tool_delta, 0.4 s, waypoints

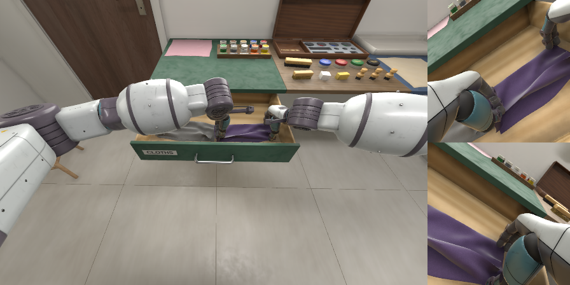R 251 526 487, 0 100 9, 2 -9 100, 67, tips 21 14 153, 29 102 154, 6 102 154. L 32 515 438, 0 98 -22, -1 -22 -98, 0, tips 21 -66 147, 31 -73 154, 6 -69 151. Base. Camera 1224, 0 79 62, 100 0 0

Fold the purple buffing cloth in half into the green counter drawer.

R500500501500500500501t500500500i500500500m500500500 L500500500500500500535t500538506i499486500m499481503 B501500500
